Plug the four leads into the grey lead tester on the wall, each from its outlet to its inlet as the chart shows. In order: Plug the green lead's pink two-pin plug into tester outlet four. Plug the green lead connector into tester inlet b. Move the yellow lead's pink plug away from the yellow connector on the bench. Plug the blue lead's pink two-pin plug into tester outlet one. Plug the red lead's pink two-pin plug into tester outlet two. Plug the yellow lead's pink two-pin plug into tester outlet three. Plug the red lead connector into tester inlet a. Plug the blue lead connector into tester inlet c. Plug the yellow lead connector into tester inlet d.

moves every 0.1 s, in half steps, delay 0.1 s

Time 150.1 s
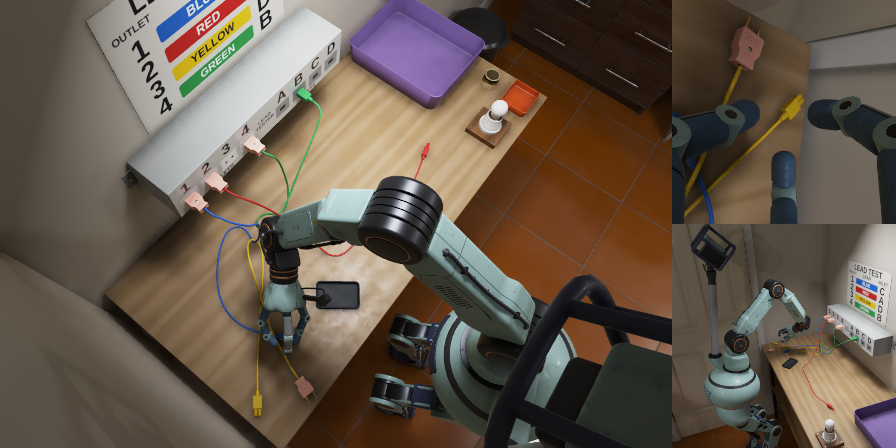C567 R487775287518563425429455445037t500473647i523513647m477513646e526663316

R512554461498452486500
R508546471496462487500
R507536481497472490500
R506524487497482493500
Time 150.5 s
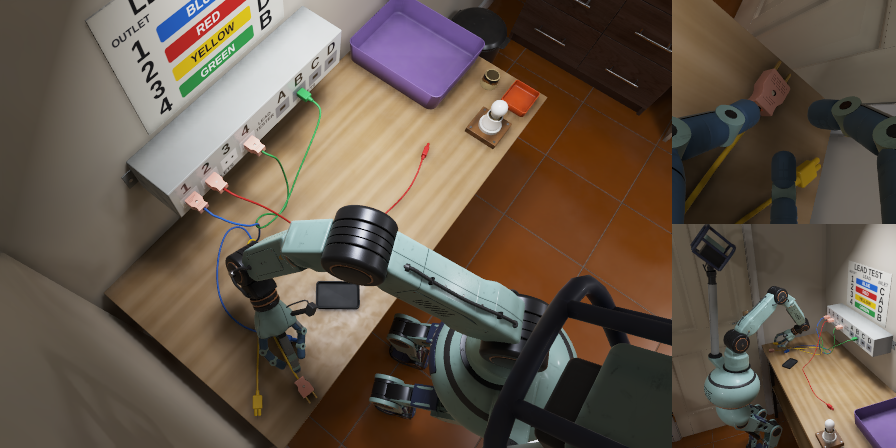C567 R489784282543559432443460429037t500473647i523513647m477513646e515677312

R503514492498490498500
hold
R500500500500500500500
hold
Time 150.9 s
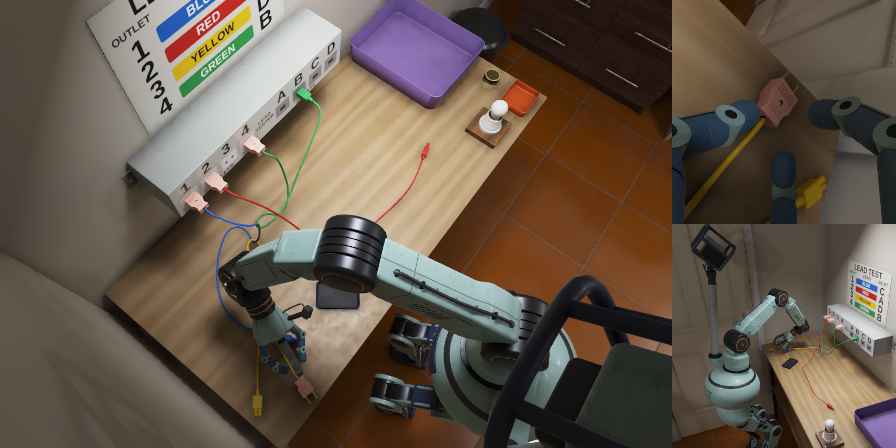C567 R490785281546558433444460427037t500473647i523513647m477513646e513679311

hold
R501506492498496498500
R501516482495490495500
R504526474493488495500
R508530471493490495500
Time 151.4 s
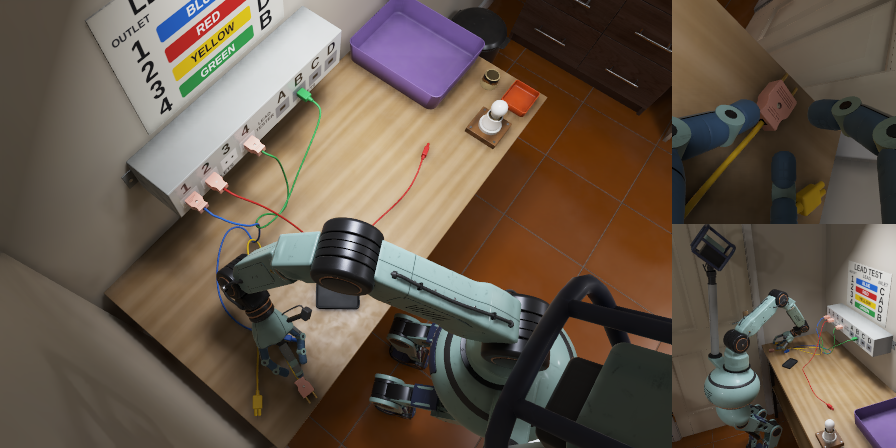C567 R490787279550556434447459426037t500473647i523513647m477513646e510684309

R512528473494494497500
R515524478498496500500
R512516486
R507510491
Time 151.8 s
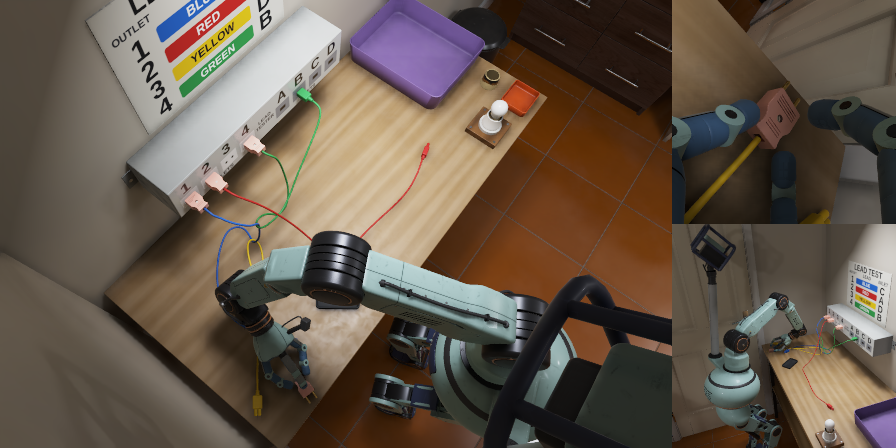C567 R493793273554553434450458425037t500473647i523513647m477513646e508688307

R503504494
R500502498
hold
Rt500509500i493496500m507496500
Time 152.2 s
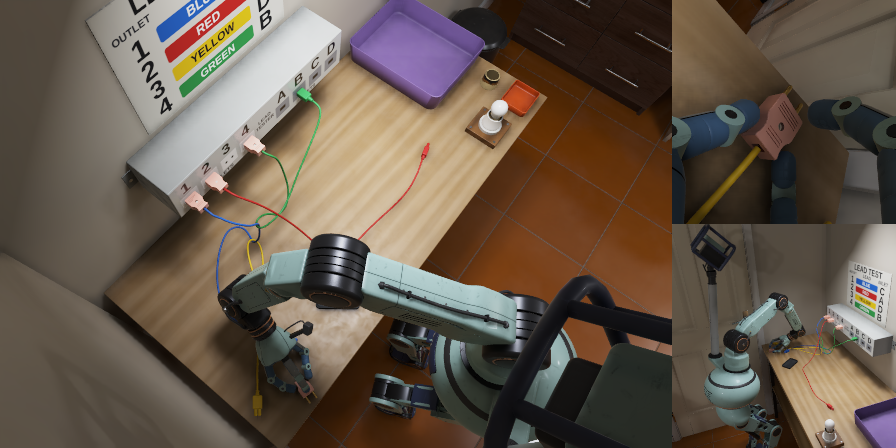C567 R493794273554553434450458425036t500474647i523513647m477513646e508688306

Rt500513500i490494500m510495500
R500502500i490494500m510494500
Rt500502498i497498498m503498498
Rt500506495i493496495m509492493
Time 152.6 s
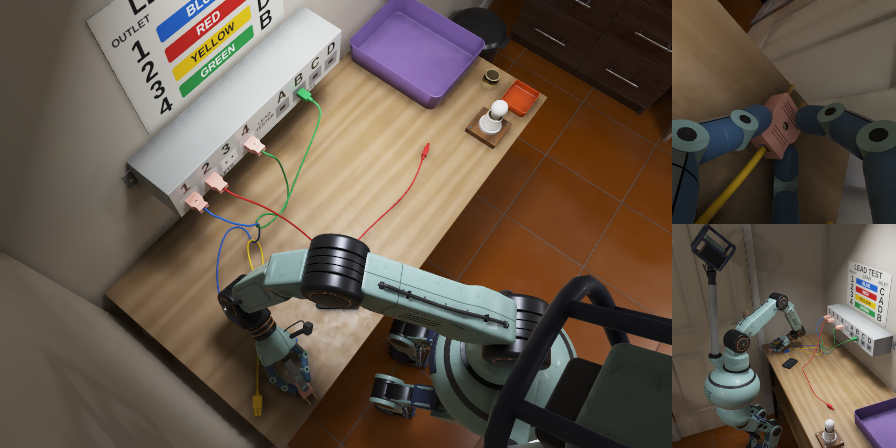C567 R493794273554553434450458425021t500481648i514508646m482512648e508688306

Rt500512492i488493491m516487489
Rt500514493i487493492m516487490
Rt500515493i490494494m515486491
Rt500514494i496498498m513484491
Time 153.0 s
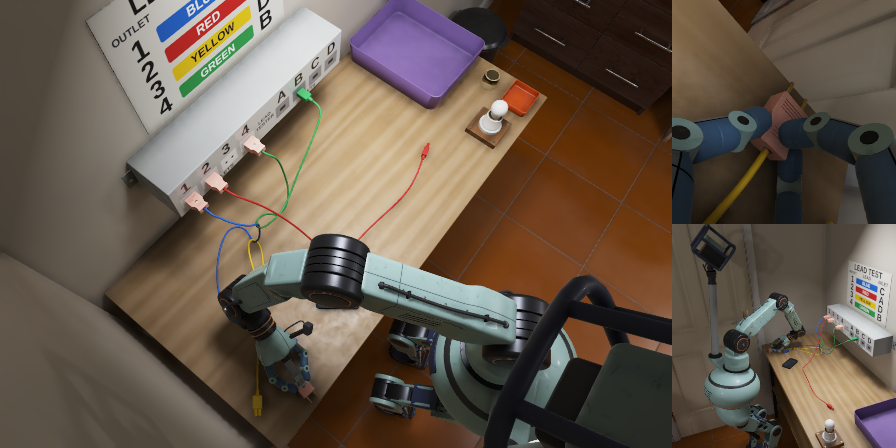C567 R493794273554553434450458425010t500483645i503502639m486513645e508688306

R500502500
Rm513483490
hold
Rm513482490
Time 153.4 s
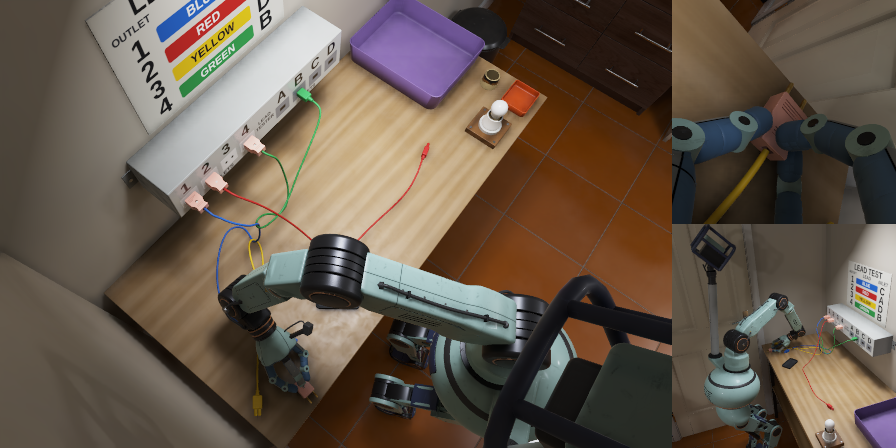C567 R493794273554553434450458425010t500483646i502502639m486513645e508689306

hold
Rm512481490
hold
hold
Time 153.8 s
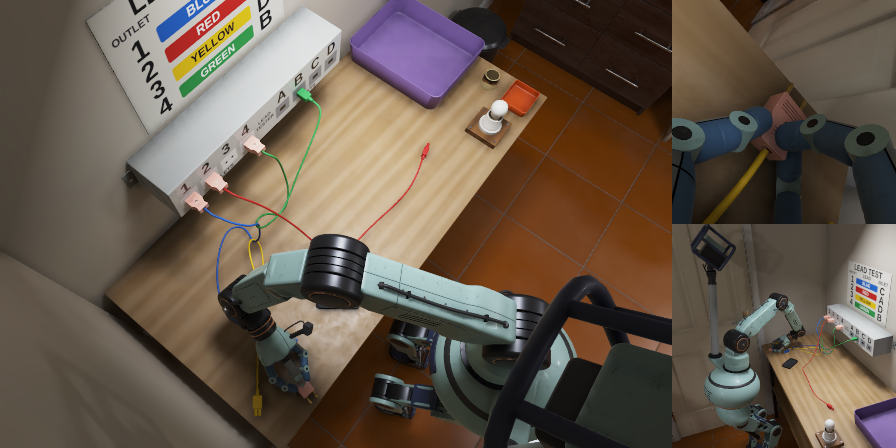C567 R493794273554553434450458425010t500482646i502501638m485512646e508689306

Ri498500499m512480490
R500492500
R500474500
R502452502500506500500
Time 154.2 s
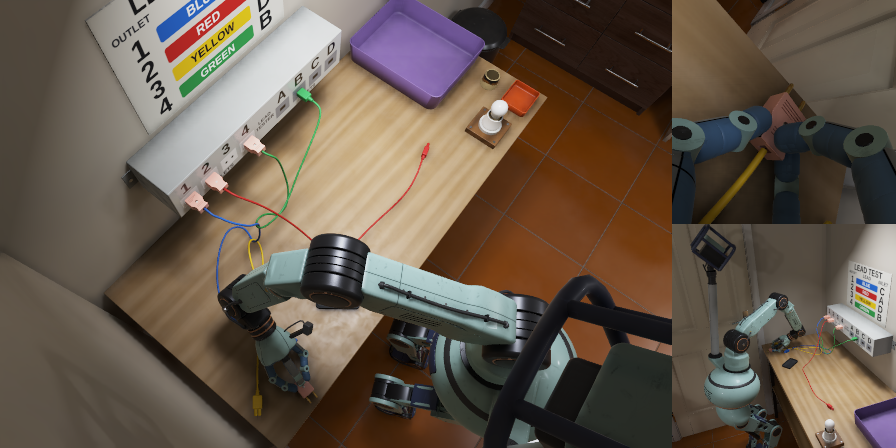C567 R493790273553553434449458425010t500482646i500501638m484511646e509687306

R501434504502514502500
R500426512503526505500
R499426524505542507500
R497432536505552507500
